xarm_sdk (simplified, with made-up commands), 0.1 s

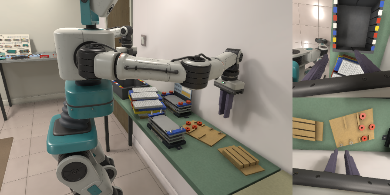R 607 -238 114, 6 1 -100, 0 100 1, 23. L 300 335 177, 0 0 -100, 94 35 0, 91. Base. Camera 2 -863 500, 32 87 -37, 94 -33 2
right.set_servo_cartesian([606.8, -238.2, 114.0, 179.3, 3.7, 180.0])
right.set_gripper_position(152)
left.set_servo_cartesian([300.5, 335.0, 176.6, 180.0, -0.2, 110.6])
left.set_gripper_position(603)
base.move(0.0, 0.0, 0.0)

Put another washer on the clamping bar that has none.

right.set_servo_cartesian([607.6, -238.7, 92.0, 179.9, 3.8, 181.0])
left.set_servo_cartesian([300.5, 335.1, 176.5, 180.0, -0.2, 110.6])
